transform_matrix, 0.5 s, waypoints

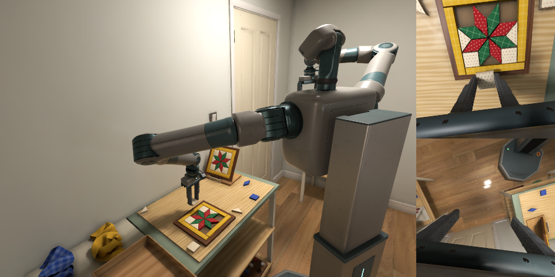R 489 -409 532, 0 0 -100, 0 100 0, 128. L 446 429 90, 8 4 -100, -46 89 0, 43. Base. Camera -470 687 763, 88 -36 -32, -39 -92 -6
right matrix: -1.000 0.001 -0.002 0.489 0.001 1.000 0.000 -0.409 0.002 0.000 -1.000 0.532; gripper: 0.128
left matrix: -0.883 -0.463 0.076 0.446 -0.461 0.886 0.037 0.429 -0.085 -0.003 -0.996 0.090; gripper: 0.043
base: 0.000 0.000 0.000

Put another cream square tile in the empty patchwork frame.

right matrix: -1.000 0.001 -0.001 0.489 0.001 1.000 0.000 -0.409 0.001 0.000 -1.000 0.532
left matrix: -0.901 -0.427 0.075 0.340 -0.426 0.904 0.033 0.343 -0.082 -0.002 -0.997 0.073; gripper: 0.033
